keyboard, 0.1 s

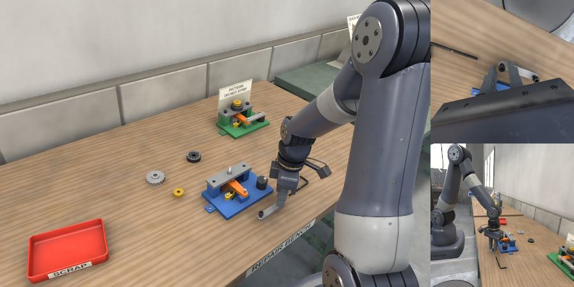R 215 612 589, 0 100 0, -22 0 -98, 24. Base. Camera 641, 3 59 80, 100 -5 0

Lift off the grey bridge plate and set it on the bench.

> d1 r16 w1 q4 z25
